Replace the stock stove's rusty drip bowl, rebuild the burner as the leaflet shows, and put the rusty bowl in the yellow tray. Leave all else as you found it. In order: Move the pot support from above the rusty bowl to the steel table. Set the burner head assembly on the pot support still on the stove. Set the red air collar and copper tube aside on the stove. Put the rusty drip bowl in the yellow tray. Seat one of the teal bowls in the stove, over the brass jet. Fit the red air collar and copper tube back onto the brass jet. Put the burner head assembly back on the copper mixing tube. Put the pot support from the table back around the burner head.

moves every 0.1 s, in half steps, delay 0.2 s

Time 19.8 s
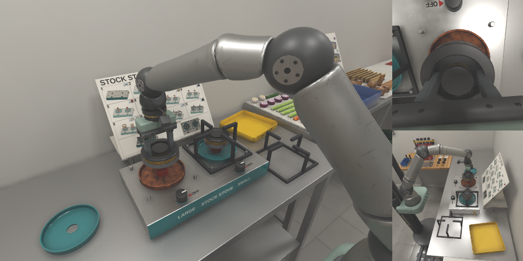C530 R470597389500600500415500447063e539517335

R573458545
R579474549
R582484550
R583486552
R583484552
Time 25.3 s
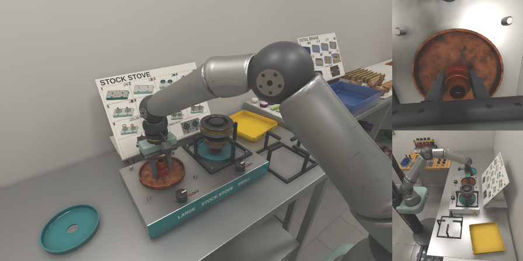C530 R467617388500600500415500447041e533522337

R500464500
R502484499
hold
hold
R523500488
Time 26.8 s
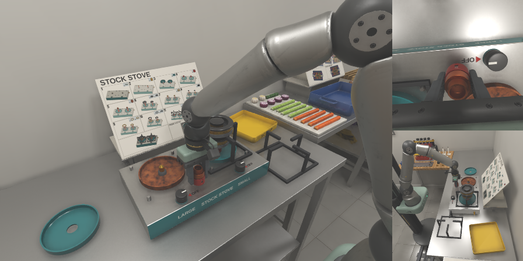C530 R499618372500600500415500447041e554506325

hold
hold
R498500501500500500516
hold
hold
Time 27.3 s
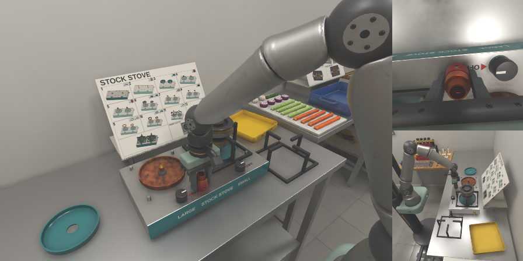C530 R499620372500600500415500447041e553506326

hold
R500488500
R500466500
R497446499
R489432500
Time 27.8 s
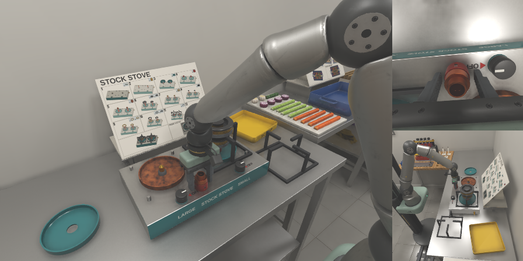C530 R499617372500600500415500447057e555505325

R472440501500498500500
R447462503500494500500
R422488506499492498500
R408506508499490498500
R403516506500488500500
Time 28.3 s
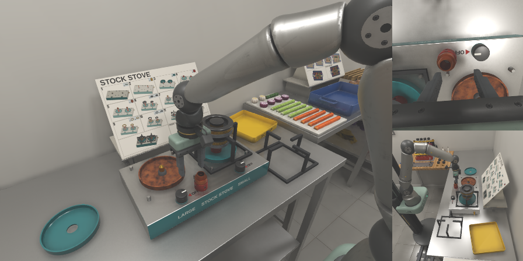C530 R488604373500600500417500444057e553506324

R403520506501488502500
R404522508501488502500
R405522505501488502500
R419528503500492500500
R445540503500496500500
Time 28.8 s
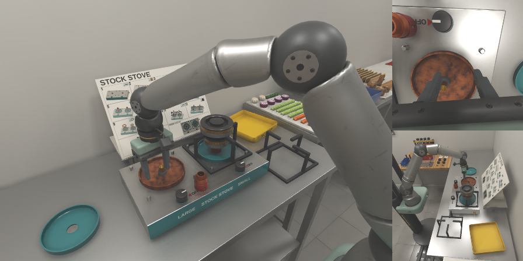C530 R461609374500600500424500435057e534519331

R469546504501498502500
R487538501
R497526499
hold
hold
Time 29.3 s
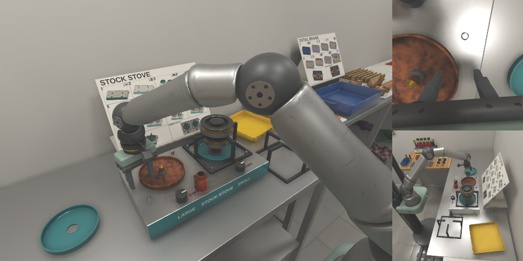C530 R453619375500600500426500433057e526527334

R501500502
hold
hold
R500500500500500500460
R500500500500500500460
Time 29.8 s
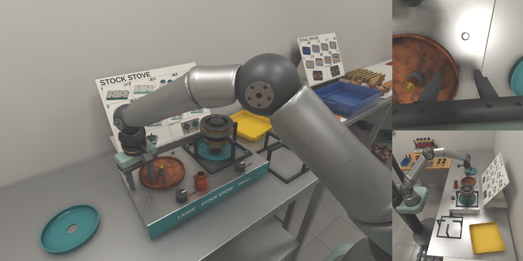C530 R453620375500600500426500433057e526527334

R500500500500500500460
R500500500500500500478
hold
hold
R501498497
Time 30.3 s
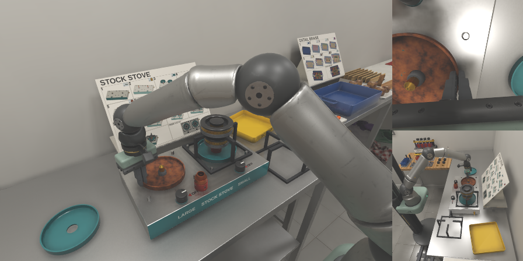C530 R453620375500600500426500433003e526527334

R501488497
R499474498
R499460498
R499456498
R500460500
R501466502
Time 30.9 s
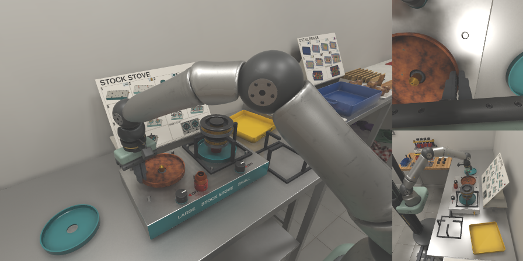C530 R453615375500600500426500433003e527526334

R500480500
R500492500
hold
hold
R501472502
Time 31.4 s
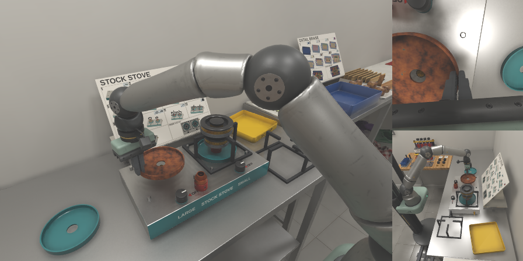C530 R453608375500600500426500433003e529524333

R504444505
R521424519501498497500
R537418537
R551420550502498499500
R559430558500496500500
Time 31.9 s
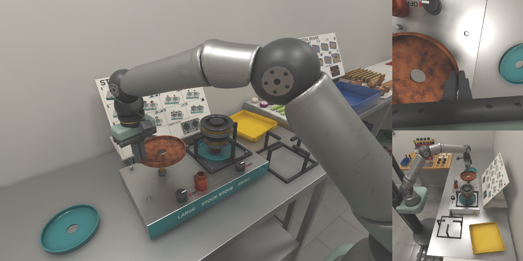C530 R457593379500600500426500432003e533520333

R567454567500496500500
R573478576502496499500
R578490578501494497500
R578496578501494497500
R578498578500494500500
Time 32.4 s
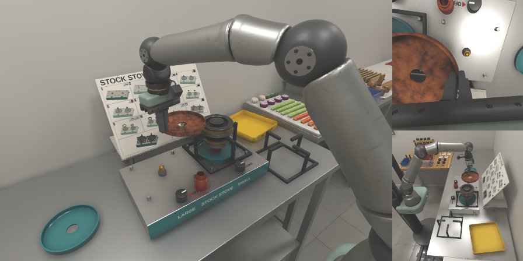C530 R476582398500600500429500429003e544516339

R578498578500494500500
R579500580501494497500
R577502576501494497500
R577502576502494499500
R578500578502494499500
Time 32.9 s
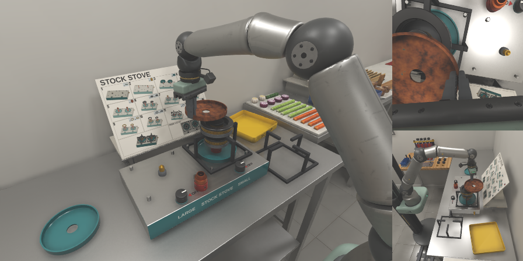C530 R497582420501600500434500425003e551517348

R578504578502494499500
R576508579500494500500
R575520575500494500500
R571538570502494499500
R566554564502496499500e511532541
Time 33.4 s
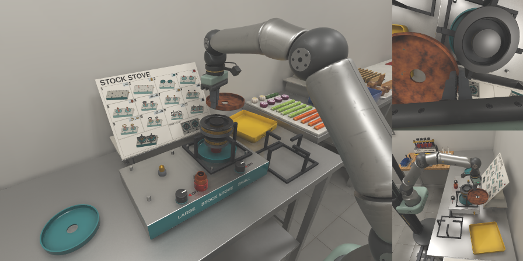C530 R517584439500600500438500421003e556521357

R560566560502496499500
R557574559502496499500
R559574558502496499500
R559574558
R556572557502496499500
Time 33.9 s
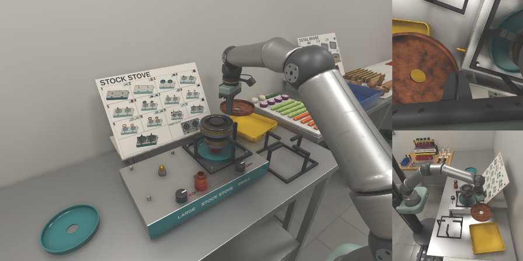C530 R534601456500600500442500418003e561531370

R556572557
R556572557502498499500
R555570555502498499500
R549566549502496499500
R534556534
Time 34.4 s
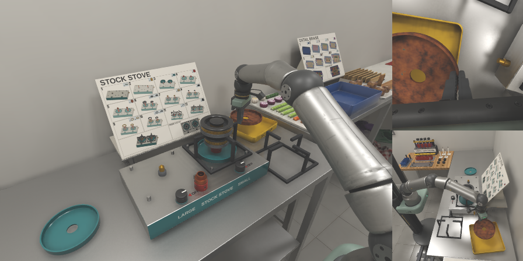C530 R551624474500600500445500417003e568552386

R518546518
R505536507
R501530502
R500518500
hold
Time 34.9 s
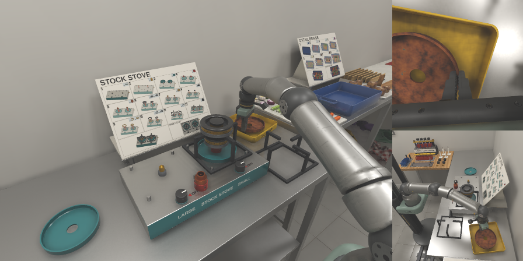C530 R556637479500600500446500416003e571562391

hold
hold
R500500500498500501511
hold
hold
hold
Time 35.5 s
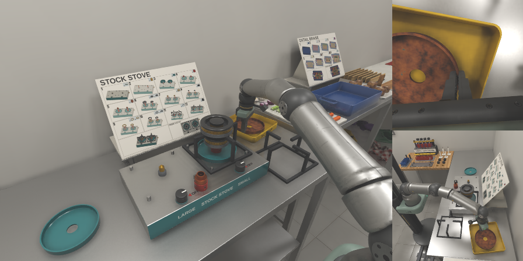C530 R556637479500600500446500416014e571563391

R500486500
R499460498
R486440488502502499500
R469432472500504500500
R453428455500506500500
